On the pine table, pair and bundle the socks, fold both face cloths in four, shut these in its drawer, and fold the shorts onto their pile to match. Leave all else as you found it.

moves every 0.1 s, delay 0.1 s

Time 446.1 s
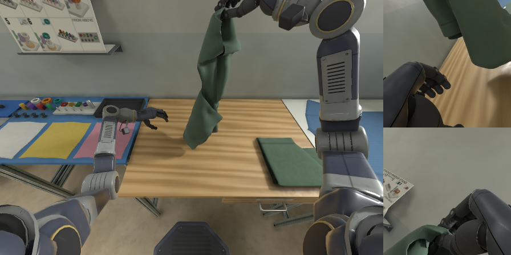C549 R519515366438553558461415536001t515536626i522551626m501552626r487547622l472549610e597573301 L457636376543588519420547464060t515491624i521416625m504416625r487416622l472413609e426615286 E500549

hold
hold
hold
hold
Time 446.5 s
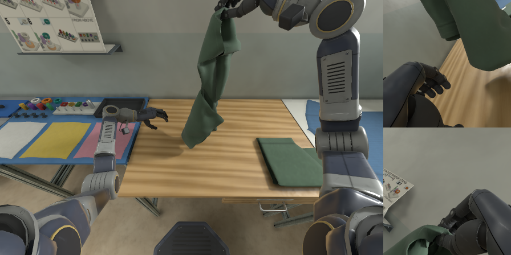C549 R519515366438553558461415536001t515536626i522551626m501552626r487547622l472549610e597573301 L457636376543588519420547464060t515491624i521416625m504416625r487416622l472413609e426615286 E500549

hold
hold
hold
hold
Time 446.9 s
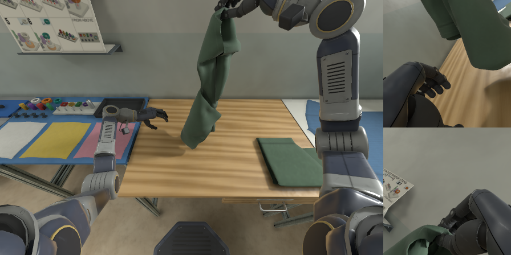C549 R519515366438553558461415536001t515536626i522551626m501552626r487547622l472549610e597573301 L457636376543588519420547464060t515491624i521416625m504416625r487416622l472413609e426615286 E500549

hold
hold
hold
hold
